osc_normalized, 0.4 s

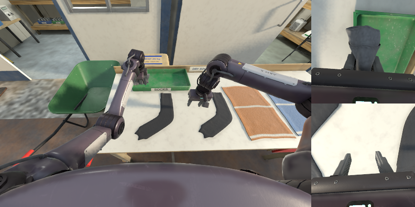R 493 -237 898, 9 0 -100, 3 100 0, 55. L 681 96 918, 21 0 -98, 98 0 21, 27. Base. Head 0 54. Camera 130 -2 1420, 58 0 -82, 0 -100 0

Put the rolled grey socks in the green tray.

[0.000, 0.000, 0.000, 0.000, 0.000, 0.000, 0.00, 0.320, -0.132, -0.071, -0.004, -0.150, 0.004, 0.53, 0.000, 0.000, 0.000, 0.000, 0.000]
